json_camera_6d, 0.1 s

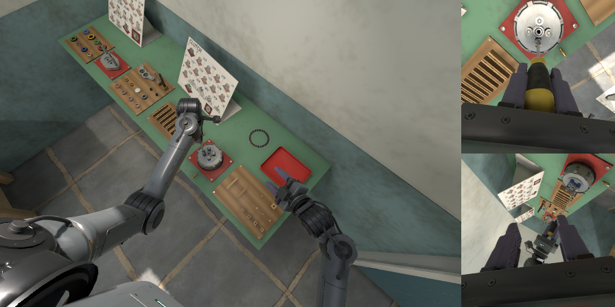R 153 84 729, -38 -48 79, -44 84 30, 52. L -137 -72 901, 1 39 92, -13 91 -39, 31. Base. Head 31 67. Camera 1837, 0 -39 -92
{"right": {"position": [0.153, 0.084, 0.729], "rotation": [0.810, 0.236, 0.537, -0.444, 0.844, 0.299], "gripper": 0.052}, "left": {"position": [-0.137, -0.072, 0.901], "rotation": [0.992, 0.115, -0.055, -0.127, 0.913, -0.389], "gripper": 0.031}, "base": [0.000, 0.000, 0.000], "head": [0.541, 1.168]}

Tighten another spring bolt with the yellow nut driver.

{"right": {"position": [0.153, 0.084, 0.729], "rotation": [0.810, 0.235, 0.537, -0.445, 0.843, 0.301], "gripper": 0.052}, "left": {"position": [-0.137, -0.072, 0.901], "rotation": [0.821, 0.523, -0.229, -0.571, 0.755, -0.322], "gripper": 0.000}, "base": [0.000, 0.000, 0.000], "head": [0.539, 1.168]}
